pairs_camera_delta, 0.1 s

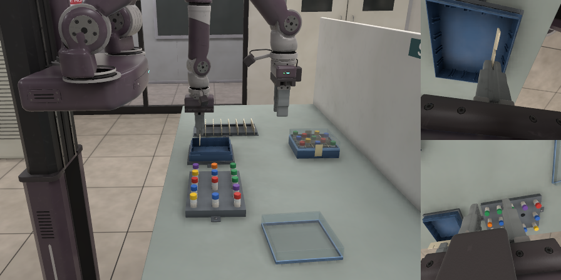R 189 -82 1004, 1 93 36, 1 36 -93, 36. L -35 -30 1269, 1 93 37, -100 1 0, 1. Base. Camera 510, -1 -93 -35

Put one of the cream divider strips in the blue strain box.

R: position x=+0 y=+0 z=+0 rotation rx=-0.1 ry=+0.0 rz=+0.0 | L: position x=+3 y=+3 z=-10 rotation rx=-0.8 ry=+0.0 rz=-0.1 grip=-1 | base forward=+0 left=+0 turn_left=+0.0
